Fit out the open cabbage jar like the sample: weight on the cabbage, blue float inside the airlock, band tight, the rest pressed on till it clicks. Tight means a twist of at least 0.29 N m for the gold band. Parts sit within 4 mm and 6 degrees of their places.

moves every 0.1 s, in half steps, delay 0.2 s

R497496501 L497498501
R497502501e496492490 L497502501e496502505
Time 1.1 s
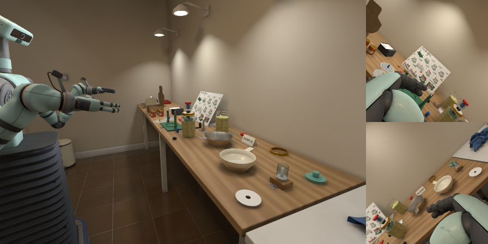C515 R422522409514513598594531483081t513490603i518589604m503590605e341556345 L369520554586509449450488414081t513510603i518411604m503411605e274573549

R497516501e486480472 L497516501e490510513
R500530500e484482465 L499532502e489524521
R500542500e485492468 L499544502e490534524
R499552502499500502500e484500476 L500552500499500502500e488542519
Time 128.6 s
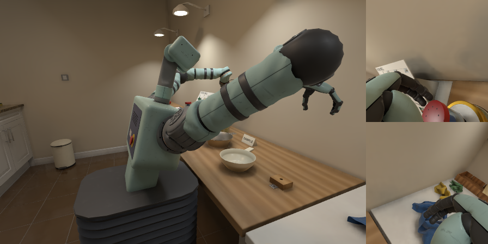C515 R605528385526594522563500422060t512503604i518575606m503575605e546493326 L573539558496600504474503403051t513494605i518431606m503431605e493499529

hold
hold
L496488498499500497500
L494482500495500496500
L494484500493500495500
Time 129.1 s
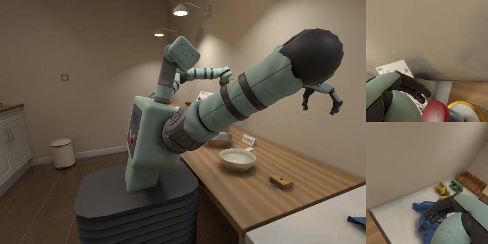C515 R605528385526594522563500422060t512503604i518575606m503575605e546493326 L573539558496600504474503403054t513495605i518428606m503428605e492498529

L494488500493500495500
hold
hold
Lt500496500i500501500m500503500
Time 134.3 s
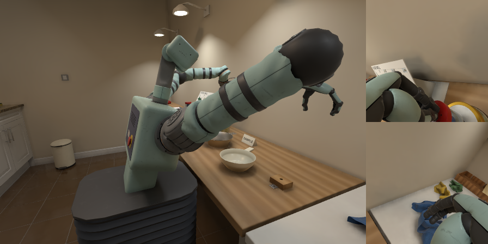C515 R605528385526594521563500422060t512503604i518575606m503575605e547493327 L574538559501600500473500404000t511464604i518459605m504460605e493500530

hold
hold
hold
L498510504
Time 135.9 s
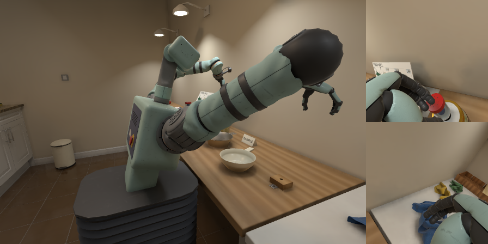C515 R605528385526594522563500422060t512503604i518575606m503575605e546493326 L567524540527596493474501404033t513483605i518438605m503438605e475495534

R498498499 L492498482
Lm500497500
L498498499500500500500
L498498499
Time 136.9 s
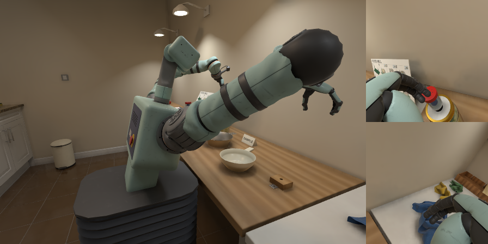C515 R605528385526594522563500422060t512503604i518575606m503575605e546493326 L566524538527596492474500404048t513491605i518431605m503431605e476495534

L523520570509500525500t500490500i500512500m500512500
L521522565509500525500t500490500i500512500m500512500
L515524547507500520500t500489500i500506500m500505500
L509526530505500513500t500493500i500506500m500505500
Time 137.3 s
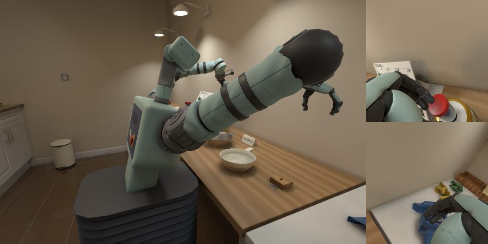C515 R605528385526594521563500422060t512503604i518575606m503575605e546493326 L571529552508600497474499404022t513480605i518445606m503445605e487495530

L504528517m500503500
L500524506t500499499i500503499m500502499
Lt500494498i499505498m500503499
Lt500499500i500501500m500501500
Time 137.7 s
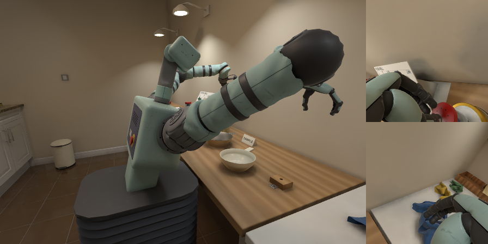C515 R605528385526594522563500422060t512503604i518575606m503575605e546493326 L573536558500600500474500404008t513472605i518452606m503451605e491498530

L498498499t500496499i500502500m500501500
L498498499t500500501i500501501m500502501
Lt500497500i500504500m500505500
Lt500498501i500504500
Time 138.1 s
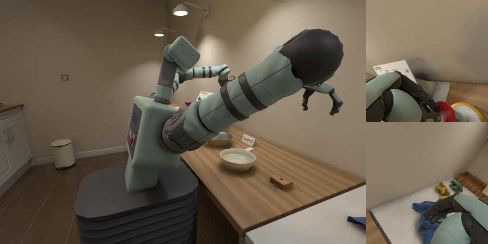C515 R605528385526594522563500422060t512503604i518575606m503575605e546493326 L573536559500600500474500404002t513468604i518455605m503453605e491498530

Lt500496501m500504500
L496500498t500496500
L496506498t500496499i500503499m500502500
L498512499t500493497i499505498m500503499
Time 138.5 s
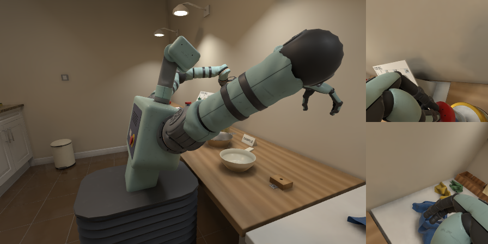C515 R605528385526594522563500422060t512503604i518575606m503575605e546493326 L573537559500600500474500404000t513466605i518457606m503458605e491498530

L499516502t500496498i499504499m500502499
L500522504t500495498i499504498
L501530509t501491497i499507498m500502499
L502536512t501489497i499508497m501503499
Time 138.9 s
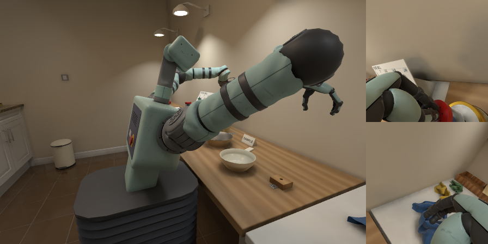C515 R605528384526594522563500422060t512503604i518575606m503575605e546493326 L573538558501600500474500404000t512465604i518458606m503459605e491499530

Lt502489496
hold
Lt501492497i500507497m500502499
Lt502491497i500508497
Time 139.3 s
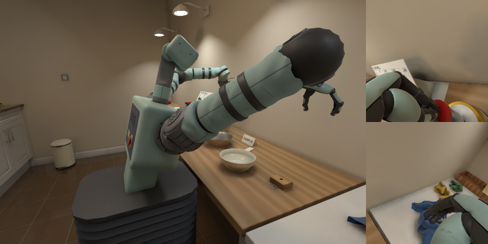C515 R605528383526594522563500422060t512503604i518575606m503575605e547493327 L573538558501600500473500404000t512464604i517458605m504460605e492500531

L500532511t502490497
L500520506
L498506504t501493498i499505498m500501499
L497492503t501495499i498504499m500501500
L496482500t501496499i499503499
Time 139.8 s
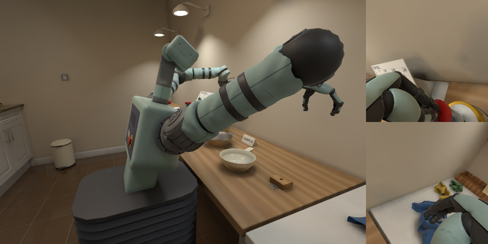C515 R605528384526594522563500422060t512503604i518575606m503575605e547493327 L573538558501600500474500404000t512463604i519459605m504460605e492500530

L494480498t501492497i499505498m500502499
Lt501495498i499504499m500501499
hold
L496496498t501493498i499506498m500502499
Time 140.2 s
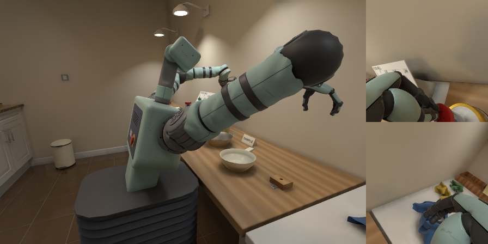C515 R605528385526594521563500422060t512503604i518575606m503575605e546493326 L573536559500600500474500404000t512464604i518458605m504459605e491498530

Lt502492497
Lt502493497i500505498m500501499
Lt501498499i500501499m500499500
Lm501500500
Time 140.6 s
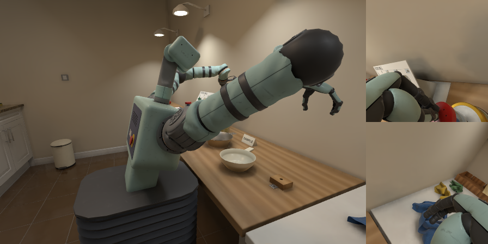C515 R605528385526594522563500422060t512503604i518575606m503575605e546493326 L573536559500600500474500404000t512464604i518459605m503459605e491498530

Lt501497499
Lm500501500
hold
hold
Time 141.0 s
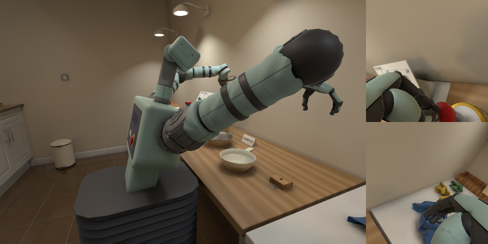C515 R605528385526594522563500422060t512503604i518575606m503575605e546493326 L573536558500600500474500404000t512466604i518460605m504459605e491498530

hold
hold
hold
Lt500497499i500499500
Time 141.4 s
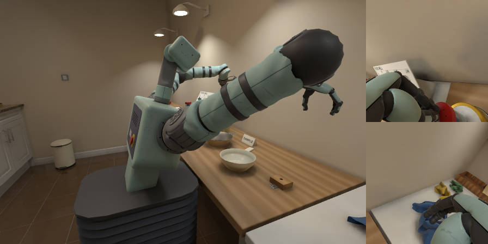C515 R605528385526594522563500422060t512503604i518575606m503575605e546493326 L573536559500600500474500404000t512466604i518460605m503459605e491498530

hold
hold
hold
Li501499500
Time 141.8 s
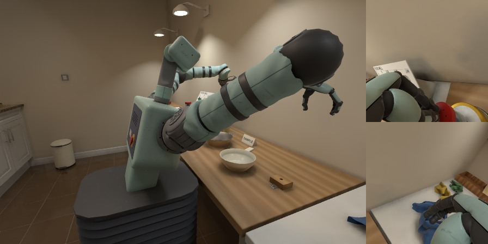C515 R605528385526594522563500422060t512503604i518575606m503575605e546493326 L573536559500600500474500404000t511466604i518460605m503459605e491498530

hold
hold
Lt500498499
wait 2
Lt500497499
Lt500502500i501494502m500495501
Lt500516501i501481503m500483502
Lt500527500i501468502m499474501
Lt501526500i501472500m500479500
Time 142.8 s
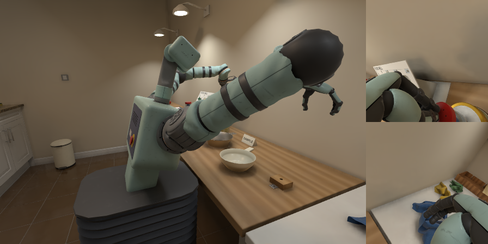C515 R605528385526594522563500422060t512503604i518575606m503575605e546493326 L573536559500600500474500404000t511467604i519458606m503457605e491498530

Lt501517499i499481498m500484499
Lm501491499
Lt500502500
Li499499499
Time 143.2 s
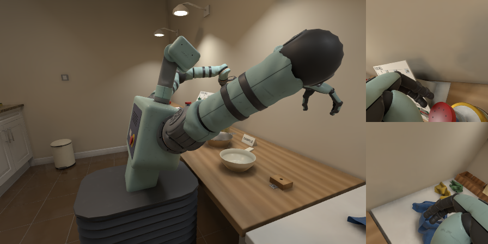C515 R605528385526594522563500422060t512503604i518575606m503575605e546493326 L573536559500600500474500404049t512493604i519430607m503433606e491498530

hold
L498498499t501499500i499501499
L498506499
L496514498
L496516498
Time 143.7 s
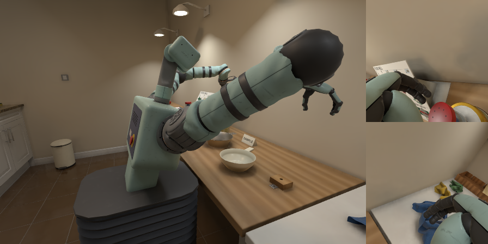C515 R605528385526594522563500422060t512503604i518575606m503575605e546493326 L573536559500600500474500404053t512494604i518428605m504429605e491498530

L496514498t500498500i500502500m500502500
L496508498t500495500i500505500m500505500
L497504497t500495500i500505500
Lt500495500i500505500m500505500
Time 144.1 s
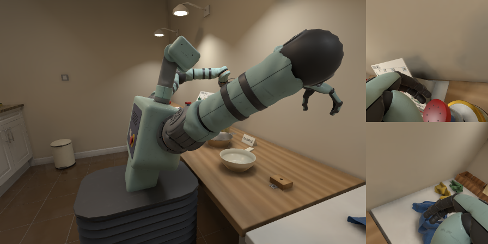C515 R605528385526594522563500422060t512503604i518575606m503575605e546493326 L573540558500600500474500404051t513493604i518429605m504429605e490500531

Lt500496500i500505500m500505500
Lt500496500i500505500m500505500
Lt500499500i500501500m500501500
Lt500495500i500501500
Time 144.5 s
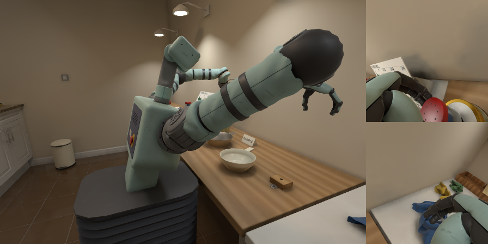C515 R605528385526594522563500422060t512503604i518575606m503575605e546493326 L573541558500600500474500404041t513488604i518435605m504435606e490500531

Lt500490499i500504500m500502499
L498496499t501488498i500506499
L498488499m500504499
L498480499t501489499i500508499m500506499
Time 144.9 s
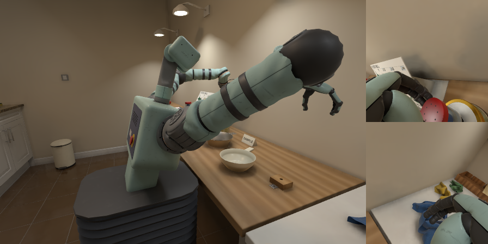C515 R605528385526594522563500422060t512503604i518575606m503575605e546493326 L573541558500600500474500404039t513487605i518435605m504435606e490500531

L496474498t500489499
L496474498
L496482498
hold
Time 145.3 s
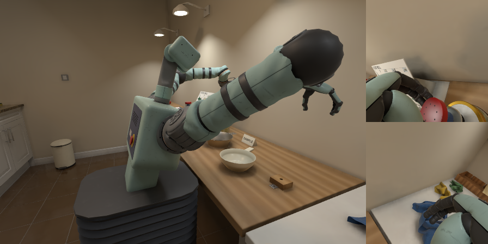C515 R605528385526594522563500422060t512503604i518575606m503575605e546493326 L573537558500600500474500404038t513487605i518437605m504436606e491498530

hold
L500504500500500506500
L503510499500500511500
L503512499501500509500
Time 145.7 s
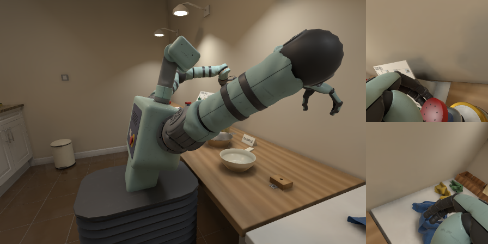C515 R605528385526594522563500422060t512503604i518575606m503575605e546493326 L573536558499600500474500404038t513487605i518437605m504436606e492498529

L500512500500500504500
hold
hold
L496496498
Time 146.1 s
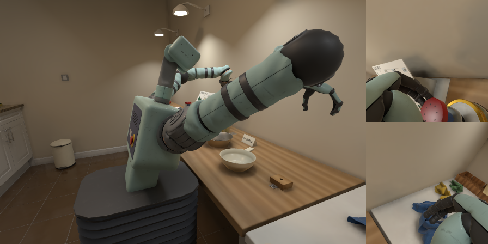C515 R605528385526594522563500422060t512503604i518575606m503575605e546493326 L573539559494600500474498404038t513487605i518437605m504436606e494499528

hold
hold
L496498498499500502500
L497500497
L497502497
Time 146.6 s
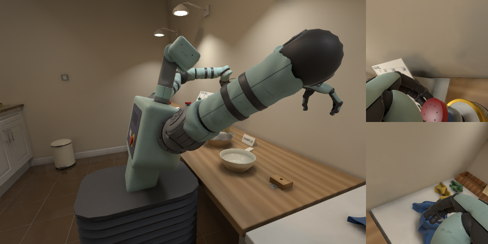C515 R605528385526594522563500422060t512503604i518575606m503575605e546493326 L573539558494600500474498404038t513487605i518437605m504436606e494499528

L496502498
L496502498
L496504498
hold
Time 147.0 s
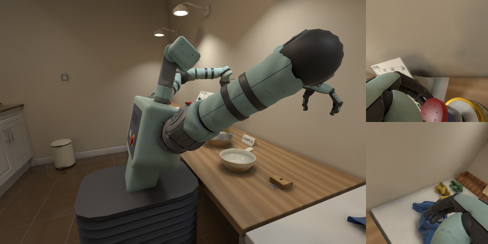C515 R605528385526594522563500422060t512503604i518575606m503575605e546493326 L573540558493600499474497404038t513487605i518437605m504436606e494499528

hold
hold
Lt501491499i499505499m500504499
Lt500497500i500502500m500501500
Lt500501500i500499500m500499500
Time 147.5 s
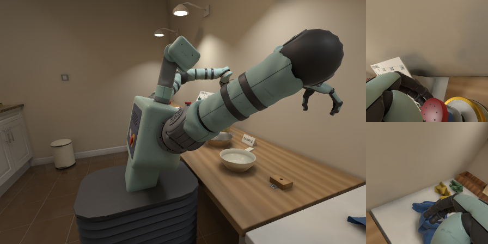C515 R605528385526594522563500422060t512503604i518575606m503575605e546493326 L573541558493600499474498404038t513487605i518437605m504436606e494499529

Lt500501500i500499500m500498500
Lt500502500i500498500m500498500
Lt500502500i500498500m500497500
Lt500506500i500493500m500494500
Li500493500m500494500
hold
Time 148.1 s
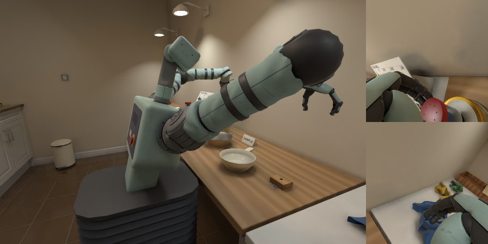C515 R605528385526594522563500422060t512503604i518575606m503575605e546493326 L573541558493600499474497404044t513490605i518434605m504433606e494499529

Lt500501500
hold
hold
L497484501501500498500
L496472500500500494500
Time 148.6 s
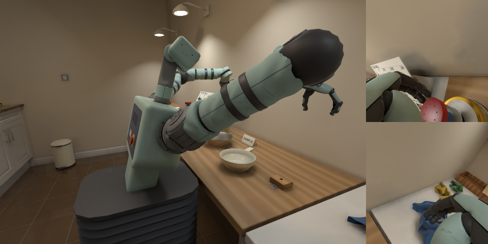C515 R605528385526594522563500422060t512503604i518575606m503575605e546493326 L573541558493600499474497404054t513494605i518428605m503428606e494499529

L494474500502500490500
L494484500502500490500
L496492500500500494500
hold
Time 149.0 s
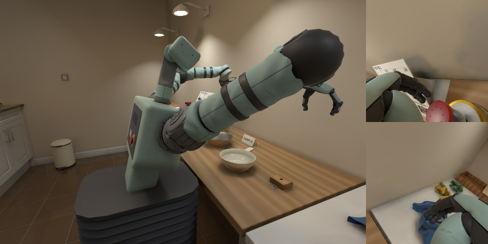C515 R605528385526594522563500422060t512503604i518575606m503575605e546493326 L573537558498600500474500404054t513494605i518428605m503428606e491498530

hold
Lt500499500i500502500m500503500
Lt500497500i500505500m500505500
hold
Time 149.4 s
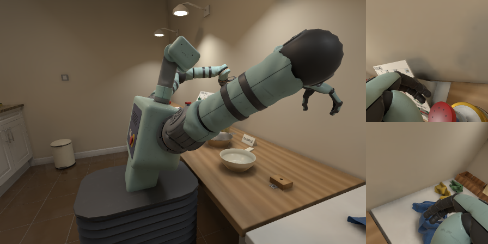C515 R605528385526594522563500422060t512503604i518575606m503575605e546493326 L573536559500600500474500404054t513494605i518428605m503428606e491498530

Lt500496500i500505500m500505500
Li500505500m500506500
Lt500496500i500505500m500506500
Lt500496500i500505500m500506500
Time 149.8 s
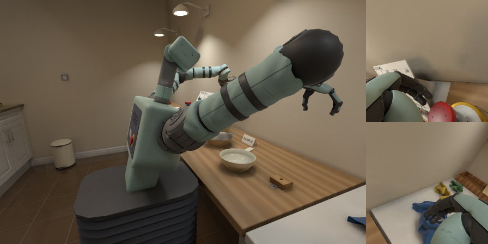C515 R605528385526594522563500422060t512503604i518575606m503575605e546493326 L573536559500600500474500404045t513491605i518433606m504433606e491498530

Lt500496500i500506500m500506500
Lt500496500i500506500m500506500
Lt500495500i500506500m500506500
Lt500495500i500506500m500506500
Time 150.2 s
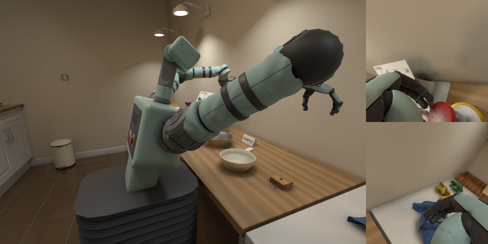C515 R605528385526594522563500422060t512503604i518575606m503575605e546493326 L573536559500600500474500404034t513487605i518440606m504441606e491498530

Lt500494500i500506500m500506500
Lt500494500i500506500m500506500
Lt500494500i500506500m500506500
Lt500494500i500506500m500506500
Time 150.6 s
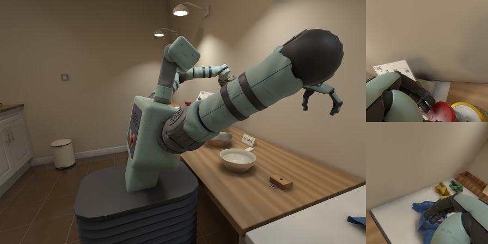C515 R605528385526594522563500422060t512503604i518575606m503575605e546493326 L573536559500600500474500404021t513481605i518447606m504448606e491498530

Lt500494500i500506500m500506500
Lt500494499i500507499m500506499
Lt499493499
Lt499494500
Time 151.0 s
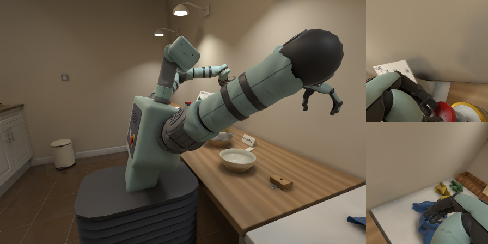C515 R605528385526594522563500422060t512503604i518575606m503575605e546493326 L573536559500600500474500404008t513474605i518453606m504455606e491498530

Li500502500
L496498498t500496500
L496502498t500494500
L498508499t501495498i499502499m500502499
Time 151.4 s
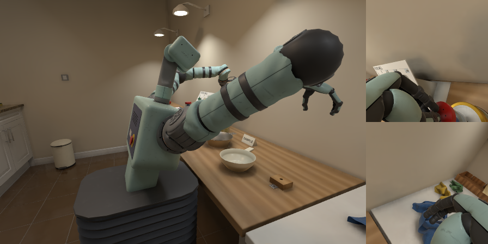C515 R605528385526594522563500422060t512503604i518575606m503575605e546493326 L573537559500600500474500404000t512468605i518458605m504458605e491498530

L499516502t501491497i499506498m500503499
L498520504
L500526506t501491497i499507497m500503499
L501532509t501490497i499508497
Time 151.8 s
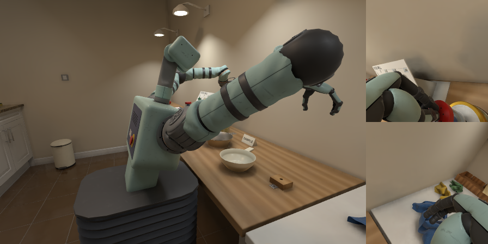C515 R605528384526594522563500422060t512503604i518575606m503575605e546493326 L573538559500600500474500404000t512464604i518457606m504459605e491499530

L502534510
hold
Lt502491497
Lt502493497i499507497
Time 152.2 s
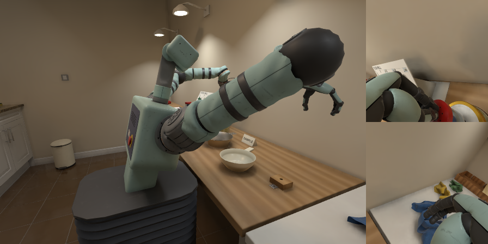C515 R605528383526594522563500422060t512503604i518575606m503575605e547493327 L573538558501600501473501404000t512463604i518458606m503459605e492500530

L500530511
L499518508t502492497
L497502503t502490497i499507497
L496490500
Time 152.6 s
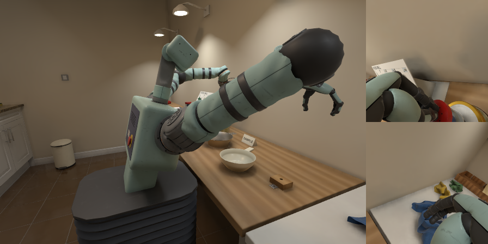C515 R605528384526594522563500422060t512503604i518575606m503575605e547493327 L573538558501600500473500404000t511464604i518458605m503460605e492500530

L496480500
L493478497i500507497
hold
hold
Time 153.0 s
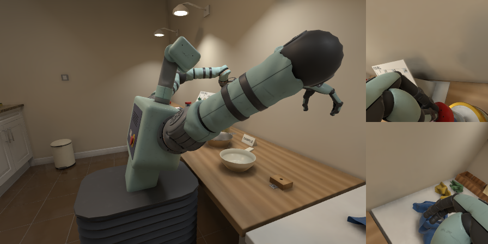C515 R606528385526594521563500422060t512503604i518575606m503575605e546493326 L573537559500600500474500404000t511464604i517458605m503459605e491498530

hold
hold
hold
L498498499t501498499i499503499m500501500
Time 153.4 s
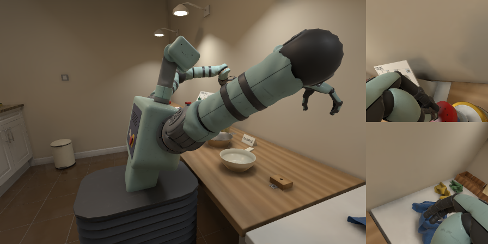C515 R605528385526594522563500422060t512503604i518575606m503575605e546493326 L572536558500600500474500404000t512463604i518459605m503459605e491498530

hold
L498498499i499502499
Li500503499m500501499
hold
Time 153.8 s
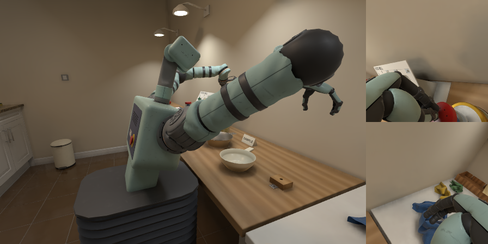C515 R605528385526594522563500422060t512503604i518575606m503575605e546493326 L573536559500600500474500404000t512465604i518458605m503459605e491498530

Lt501497499
L494488493500500496500t501499499i500501500m500499500
L491472485498500490500t500506500i500494501m500492501
L486458470494500482500t500505500i500494500m500494500
L479448452492500473500t500511500i500489499m500488500
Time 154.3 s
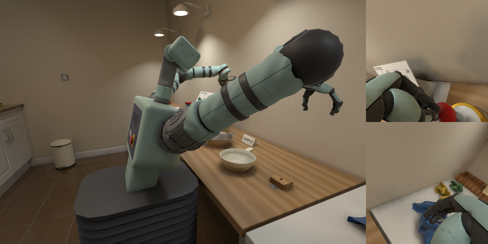C515 R605528385526594522563500422060t512503604i518575606m503575605e546493326 L572534558502600500474500404000t512465604i519457606m503459605e489497530

L474448433493500471500t501513501i499487499m500486500
L471460419493500475500t501517500i499481499m500482500
L474474422493500480500t501518500i499480500m501482500
L480486440494500484500t500518500i500481500m501482500
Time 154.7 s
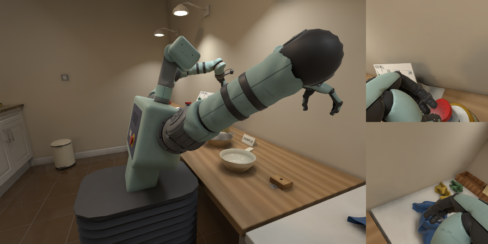C515 R605528385526594522563500422060t512503604i518575606m503575605e546493326 L569524546521598495474501404018t512476604i518446605m503445605e478494533

L488496462496500490500
L494498484m500493500
hold
hold
